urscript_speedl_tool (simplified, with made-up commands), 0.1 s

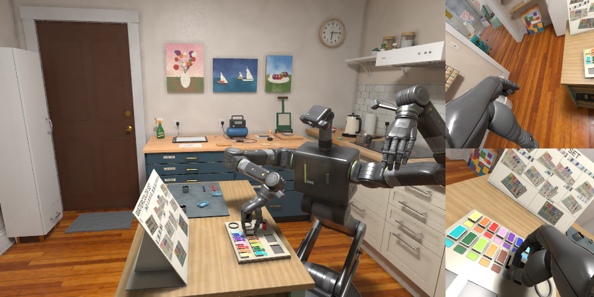R 115 584 1002, -5 99 -14, -98 -8 -18, 15, tips 15 25 124, 15 66 126, 7 44 67, -10 41 60, -21 40 54. L 534 235 815, 0 100 0, 67 0 74, 96, tips 15 12 123, 21 -106 124, 4 -106 125, -13 -107 122, -28 -104 102. Base. Camera 632, 0 23 97, 100 0 0

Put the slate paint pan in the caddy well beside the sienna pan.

right: speedl(in_tool([0.001, 0.002, 0.005, 0.00, 0.00, 0.00]), a=5)
right: rq_move(254)
right: set_thumb([0.000, 0.000, 0.000])
right: set_index([0.000, 0.000, 0.000])
right: set_middle([0.000, 0.000, 0.000])
right: set_ring([0.000, -0.004, 0.010])
right: set_little([-0.002, 0.000, 0.010])
left: speedl(in_tool([0.000, 0.000, 0.000, 0.00, 0.00, 0.00]), a=5)
left: rq_move(0)
left: set_thumb([0.000, 0.000, 0.000])
left: set_index([0.000, 0.000, 0.000])
left: set_middle([0.000, 0.000, 0.000])
left: set_ring([0.000, 0.000, 0.000])
left: set_little([0.000, 0.000, 0.000])
set_base([0.000, 0.000, 0.00])
